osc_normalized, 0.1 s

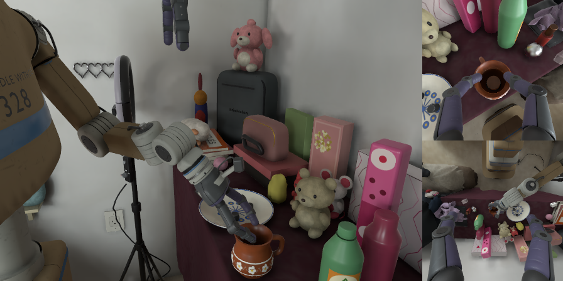R 336 -86 482, 0 0 -100, 0 100 0, 126, tips 0 -74 146, 0 74 147. L 483 -67 108, 60 -31 -73, -46 -89 0, 40, tips 0 29 146, 0 -28 147. Camera 267 -577 496, 23 91 -34, 97 -25 0

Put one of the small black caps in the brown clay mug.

[0.000, 0.000, 0.000, 0.000, 0.000, 0.000, -1.00, 0.000, 0.000, 0.000, 0.000, 0.000, 0.000, 0.000, 0.000, 0.000, 0.000, 0.000, 0.000, 0.33, 0.000, 0.009, 0.000, 0.000, 0.000, 0.000]
